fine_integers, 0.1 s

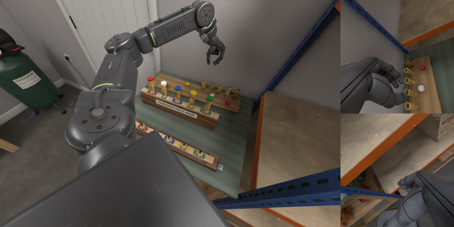R 264 -329 105, -14 87 -48, 76 -22 -62, 81, tips 13 -10 103, 18 89 104, 3 90 105, -11 90 102, -24 88 86. L 574 383 266, -4 7 -100, -85 52 7, 16, tips 13 -25 105, 20 -54 105, 6 -54 106, -8 -34 55, -18 -32 50. Base. Head 53 53. Camera 97 60 593, 36 49 -80, 80 -60 0
26416,-32897,10471,-18576,-9639,-3851,8060,1253,-1035,10329,1775,8899,10427,330,8963,10528,-1055,8990,10218,-2367,8784,8576,57364,38274,26563,-15322,27366,1220,1591,1270,-2519,10455,2029,-5359,10521,564,-5381,10569,-843,-3398,5521,-1810,-3225,4972,0,0,0,9323,9200

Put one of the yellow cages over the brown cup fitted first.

26386,-32949,10464,-18561,-9643,-3859,8060,1252,-1034,10329,1776,8898,10428,330,8961,10529,-1056,8989,10218,-2368,8783,8577,65133,33344,26766,-18180,25477,605,1608,1284,-2527,10456,2028,-5365,10520,563,-5387,10567,-846,-3395,5489,-1780,-3239,4923,-8,15,0,9320,9200
